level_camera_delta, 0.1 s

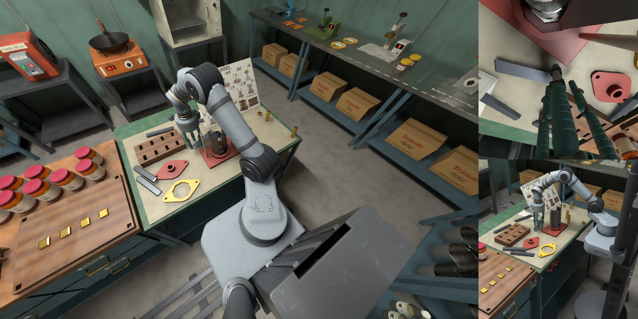R -243 686 566, 0 100 1, 40 1 -92, 49. Base. Camera 746, 0 83 55, 100 0 0

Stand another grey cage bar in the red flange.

R494504502 B500500500
